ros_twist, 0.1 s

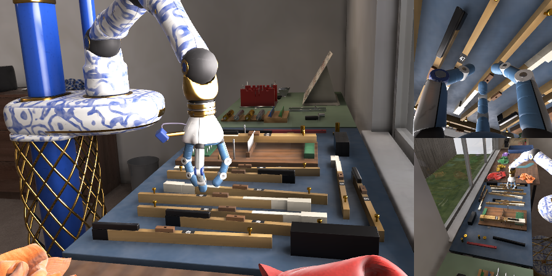R 475 -411 832, 0 -1 -100, -5 100 -1, 33, tips 0 -25 146, 22 12 147, -21 12 147. Base. Camera 692 -1266 1137, -23 95 -23, 97 22 -5

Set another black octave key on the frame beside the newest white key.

twist: {linear: {x: 0.000, y: 0.000, z: 0.000}, angular: {x: 0.00, y: 0.00, z: 0.00}}
gripper: {position: 0.034}
thumb: {thumb_x: 0.000, thumb_y: 0.000, thumb_z: 0.000}
index: {index_x: 0.000, index_y: 0.000, index_z: 0.000}
middle: {middle_x: 0.000, middle_y: 0.000, middle_z: 0.000}
cmd_vel: {linear: {x: 0.033, y: -0.243}, angular: {z: 0.00}}
